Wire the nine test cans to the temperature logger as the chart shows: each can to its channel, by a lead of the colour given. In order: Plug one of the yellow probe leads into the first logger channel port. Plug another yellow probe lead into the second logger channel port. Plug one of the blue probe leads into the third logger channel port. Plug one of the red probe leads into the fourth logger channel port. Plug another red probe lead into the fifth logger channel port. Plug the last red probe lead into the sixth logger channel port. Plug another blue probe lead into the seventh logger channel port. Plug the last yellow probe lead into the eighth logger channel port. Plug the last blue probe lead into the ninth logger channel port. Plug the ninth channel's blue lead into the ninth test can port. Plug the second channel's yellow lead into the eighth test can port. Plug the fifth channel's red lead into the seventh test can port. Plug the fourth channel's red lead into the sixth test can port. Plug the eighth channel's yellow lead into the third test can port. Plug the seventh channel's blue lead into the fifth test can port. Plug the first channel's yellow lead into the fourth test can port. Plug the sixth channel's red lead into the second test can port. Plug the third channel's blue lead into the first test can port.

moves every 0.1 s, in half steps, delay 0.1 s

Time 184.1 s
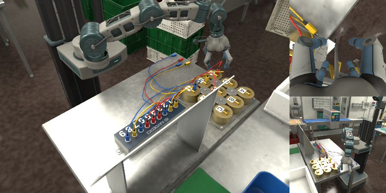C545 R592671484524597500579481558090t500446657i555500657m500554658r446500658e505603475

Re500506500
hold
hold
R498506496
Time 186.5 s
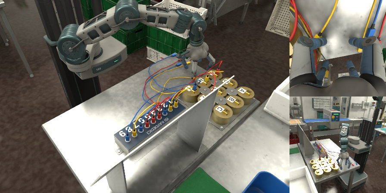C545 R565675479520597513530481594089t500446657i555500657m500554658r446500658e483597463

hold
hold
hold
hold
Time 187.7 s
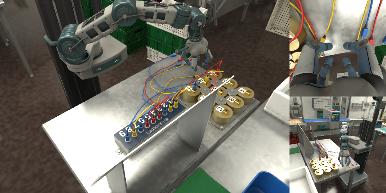C545 R564668479522597514530480593041t500470657i532500657m500531658r470500658e479593463

R493476487502510486500t500505500i495500500m500494499r505500499
R496478485504510486500t500502500i498500499r504500499
R496482483504512484500t500508497i490500495m500488495r513500495
R494484481504512484500t500503499i495500499m500496499r504500499
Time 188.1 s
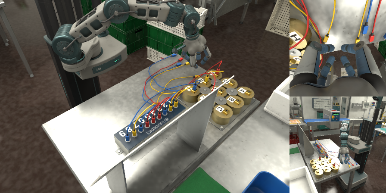C545 R564664476533594513535475590029t500475657i525500656m500523656r477500656e472590462

R492486479504512484500t500507497i488500496m500490496r510500496
R495488477504512484500t500498501i502500501m500502501r498500501
R495494477504512484500t500497502i505500503m500506503r494500503
R495496477504510482500
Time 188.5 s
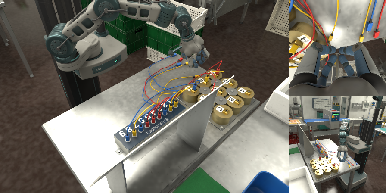C545 R563661471544589512540468586024t500477656i521500655m500520655r480500655e464588462

R495500475504510482500t500498501r495500502
R497504475506510485500
R501510478506510487500i501500500
R502514482505508489500
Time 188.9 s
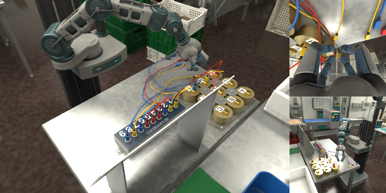C545 R563662466555582512542460582031t500475657i524500658m500525657r475500657e458587461

R501514488503506492500e490516501
R503512490e496512500
R502506496500500498500
hold
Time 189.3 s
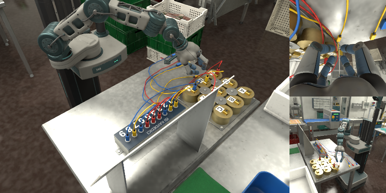C545 R563664464559580511542458580031t500475657i525500658m500525657r475500657e457589461

hold
hold
R501510506500520500500
R504522515500538500500
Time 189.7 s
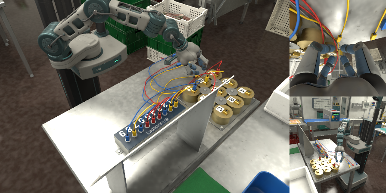C545 R563665464559580509546457578031t500475657i525500658m500525657r475500657e457589462

R504526517500536500500
R503526508498524498500
R500530500498512500500e511504511
R500532502e516502502
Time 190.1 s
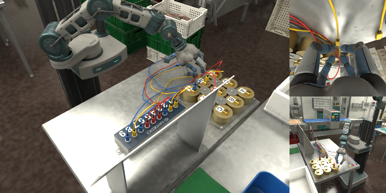C545 R564671466560580497560458568031t500475657i525500658m500525658r475500657e459590468

R504530500e512508499
R504524498
R502514500
R502510500t500505500i494500500m500494500r506500500
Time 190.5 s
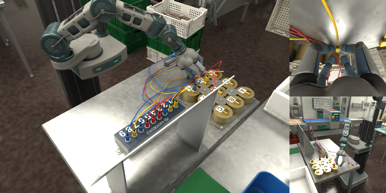C545 R564675466560580497560458568030t500476657i524500657m500525658r475500657e461591467

R502510500t500511500i489500500m500488500r512500500
Rt500510501m500488500
Rt500505498i492500497m500491496r509500496
R500508500500500500500t500513493i480500490m500483491r517500491
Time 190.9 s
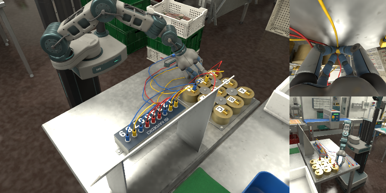C545 R565676466560580497560458568013t500481659i519500659m500513657r486500657e461592467

Rt500519490i472500485m500478487r522500487
Ri473500486m500482490r518500490
R500506500
hold
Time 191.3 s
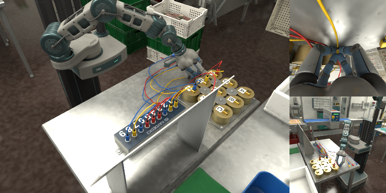C545 R565676466560580497560457568008t500482658i518500658m500509655r491500655e461592467

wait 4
R500504500
R500502500
R494498501
R486492500
R476486501t500516492i477500487m500486492r514500492
R472480501t500511495i483500492m500493496r507500496e478468499
R479466504t500510496i486500494m500495498r505500498
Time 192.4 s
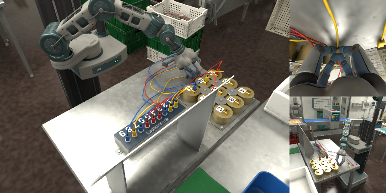C545 R561674466560580497560458568008t500482658i518500659m500509655r491500655e457588468

R490448501502504500500i484500493m500494497r506500497
R492430499512518499500t500512494i481500491m500491495r509500495
R490420497524538499500t500510496i485500493m500494497r506500497e476458499
R485416492536560498500t500511495i484500492m500493496r507500496
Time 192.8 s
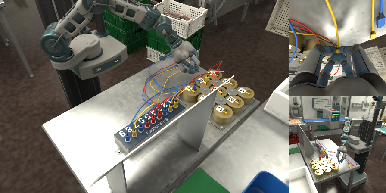C545 R558662466561579496565453560009t500482658i519500659m500510655r490500655e452580468

R481418490545578495500t500512494i481500490m500491495r509500495
R474424485551586494500t500514493i479500489m500488493r512500493e466466502
R473430475552586490500t500516492i477500487m500486492r514500492
R478442461552586488500t500517492i475500486m500485491r515500491
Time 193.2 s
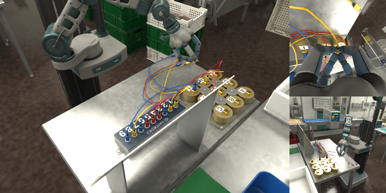C545 R553645463560579489580440499008t500482658i518500659m500510655r490500655e445573468

R483454452552586488500t500518490i473500484m500483489r517500489
R493468443550586486500
R501482438550586484500
R507492438551586480500t500517491
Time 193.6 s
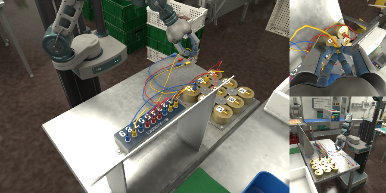C545 R551636452558579481551446433007t500483658i518500659m500509655r491500655e442572467

R511500441549584478500e513518493
R515504441549584476500
R519506444549584474500
R524510446548584471500
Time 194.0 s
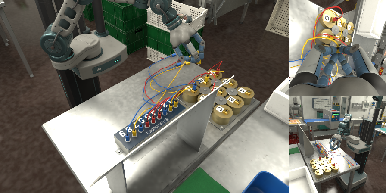C545 R553636440557578474491474404007t500483658i518500659m500509655r491500655e446575464

R528514447548582471500
R530514447548582469500
R535516446546582467500
R541520442546582465500e550542484
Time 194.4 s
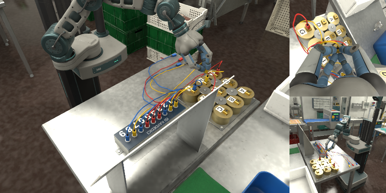C545 R559639428555576467435514425007t500483658i518500659m500509655r491500655e455580461

R545524441542578465500e550548484
R543530441532558471500
R539532444518534482500
R527536457507514491500
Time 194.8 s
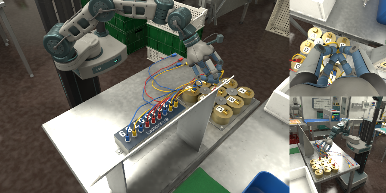C545 R568645415553575460416545471007t500483658i518500659m500509655r491500655e466590456

R517532474t500515493i476500487m500486492r514500492
R505520491t500511495i483500491m500493496r507500496
R502506498500500500500t500509496i485500493m500495497r505500497
hold
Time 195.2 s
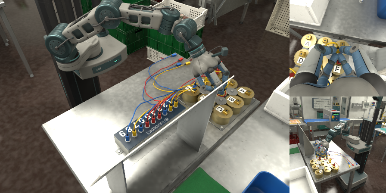C545 R571650411554574460416548475008t500482658i519500659m500510655r490500655e468592455

Rr506500497
hold
hold
R508506485
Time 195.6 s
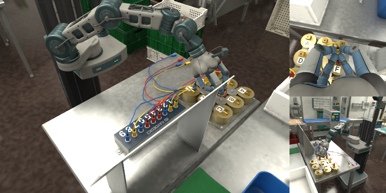C545 R571650411554574460416547475008t500482658i519500659m500510655r490500655e468592455

R517512472502500500500
R525520457504500502500
R526526453506500503500
R521530462
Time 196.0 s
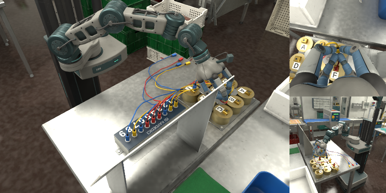C545 R576654403552576462415547476009t500482658i519500659m500510655r490500655e474596449

R515530476502498500500
R507522491
R502516496500500500500
R498510498
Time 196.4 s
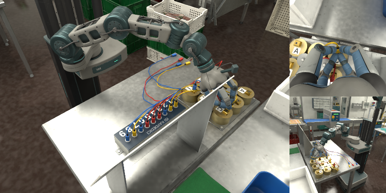C545 R578659400552577463415546476008t500482658i519500659m500510655r490500655e476599447

R498510500t500510495i483500491m500493496r507500496
R500510500t500512494i481500490m500491495r509500495
R500510500t500513494i478500489m500488494r512500494
R496510502505500507500t500514492i476500487m500487492r514500492
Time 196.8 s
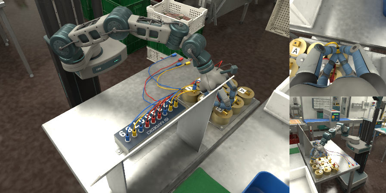C545 R578659400553576463415547476008t500483658i519500659m500510655r490500655e476599447

R492508503510500515500t500516492i474500486m500485491r515500491
R494508503514500520500t500517491i472500484m500483489r517500489
R496510504516500522500
R496512502518500522500
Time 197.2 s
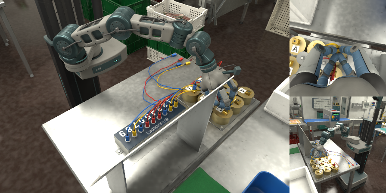C545 R576660400544584469410539480006t500484657i519500659m500509655r491500655e481598445

R498512502516500522500
R500510502510498515500
hold
hold
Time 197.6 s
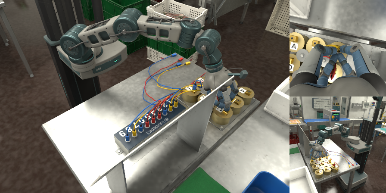C545 R576660400536590475407532481004t500485656i520500659m500509655r491500655e486599443

hold
hold
hold
hold
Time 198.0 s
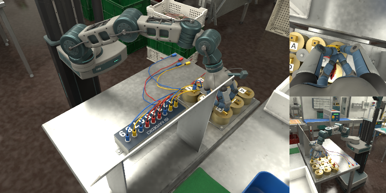C545 R576660400536590475407532481003t500487656i521500660m500509655r491500655e486599443

hold
hold
R500512500t500515492i467500481m500480487r520500487
R500514500t500517491i465500479m500478485r522500485
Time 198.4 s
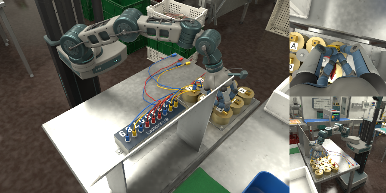C545 R576660400536590475407532481003t500487656i521500660m500509655r491500655e486599443

R500518500i464500478m500477485
R498522500m500478485e502514498
R498520500i465500479
R498520500t500515491i466500479m500479486r521500486
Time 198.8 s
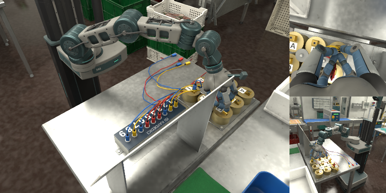C545 R576661401536590475407532481002t500488656i521500660m500509655r491500655e486601443

hold
R500520498502502504500t500514492i467500480m500480487r520500487
hold
Rt500515491i465500479m500479486r521500486
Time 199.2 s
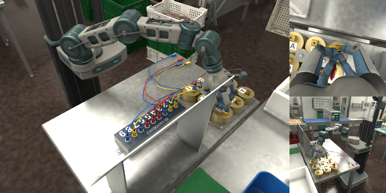C545 R576661401536590475407532482002t500488656i521500660m500509655r491500655e486601443

R498518498m500480486
R498514498t500509494i474500485m500488491r513500491
R500508498t500497499i490500493m500503499r497500499
Rt500489501i502500497m500515502r486500502
R500506498t500488503i503500498m500515503r485500503
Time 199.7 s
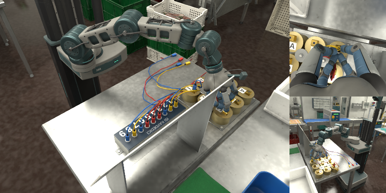C545 R576662401535590475407531482010t500484655i523500658m500513655r487500655e486600443

Rt500488504i503500499r487500503
R500498500t500491503r491500502
Rt500494501i501500500r494500501
R502498502r496500501
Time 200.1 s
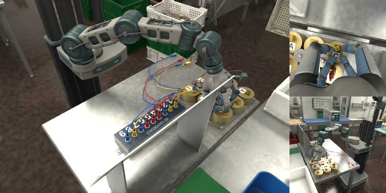C545 R576662400535590476407531482033t500473658i525500657m500525657r474500658e486600443

R502498502
R502494500t500499500r499500500
R502484500
R502474502t500500501r501500500
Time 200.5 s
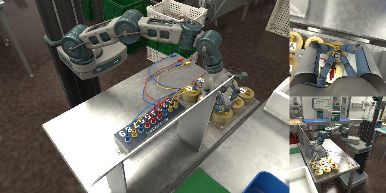C545 R576661400535591476407531482033t500472658i525500657m500525657r472500658e487600443

R497458508r502500499
R492446515498496500500t500500501r503500499
R486440537496484504500t500499500r502500500
R476444554493468507500
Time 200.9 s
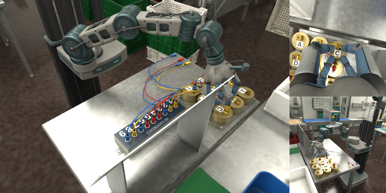C545 R575650404535590476407530477032t500473658i525500657m500525657r474500657e484594445

R469454561487440511500t500501499
R465464562480416514500e448470510
R467474563476404515500
R469482561474400513500t500501500
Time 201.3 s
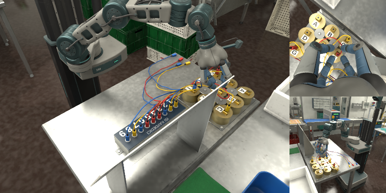C545 R568642418538591484432516429031t500474657i525500657m500525657r475500658e474587449

R473488557473400511500
R475490556473400507500
R481492558473400505500
R483494558473402503500e471494503
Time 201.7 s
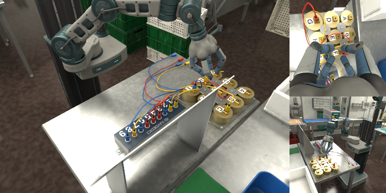C545 R563640430542591494497495400031t500475658i525500657m500525657r475500658e466582450

R483496558472402499500e476502501
R485498559470402497500
R487500561470402495500
R489502563471404493500
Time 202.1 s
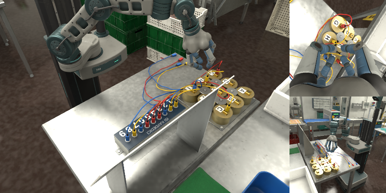C545 R560639443544590505562473426031t500475658i525500657m500525657r475500658e461582452

R486504565469404488500
R484504569468404484500e478504514
R483506573468406482500e476508517
R483510573468406480500e482508516
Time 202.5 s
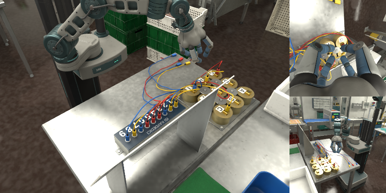C545 R557640458547587515588454490031t500475658i525500657m500525657r475500658e456582455

R479514574466406478500e480506520
R477520576467408476500
R475524580465408472500
R473532579465408468500
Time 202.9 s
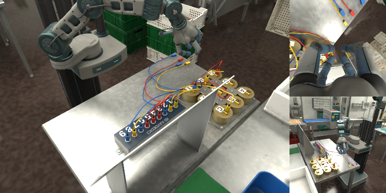C545 R553644475548584526562447558031t500475658i525500657m500525657r475500658e451583460

R471544577466410466500
R471556573465418468500e485496526
R477568558476444477500e496490518
R483572538489472489500e505496511
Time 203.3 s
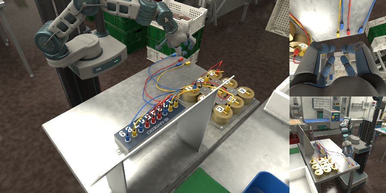C545 R547655490549580535508456590031t500475657i525500657m500525657r475500658e448583465

R490562517496490496500e514498502
R495546507e516498498
R500526502
hold
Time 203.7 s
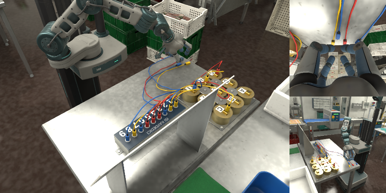C545 R546666493549580536503458590031t500475658i525500657m500525657r475500658e450583465

hold
hold
R498508500500510500500
R494516499500520500500e495484511
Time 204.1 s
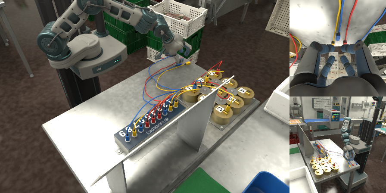C545 R546666492550580534506458590031t500475657i525500657m500525657r475500658e450583466

R494518501500518500500e499486510
R498518498500512500500e504492504
R496526498e510496499
R494530497e514504498
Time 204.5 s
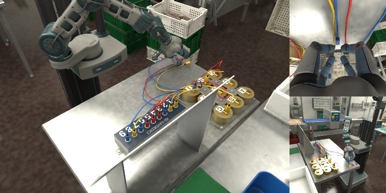C545 R545671492553580530514457589031t500475658i525500657m500525657r475500658e451581467

R496530498
R496524498
R498516500
R500510500t500506500i495500500m500495500r506500500
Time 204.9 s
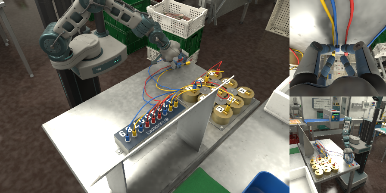C545 R544675492553580530514457589030t500476657i525500657m500525657r475500658e452582467

Rt500511500i489500500m500489500r512500499
R500508500500500502500i490500501m500488501r512500500
Rt500503499i496500499m500495498r506500498
Rt500512494i484500492m500487493r513500493
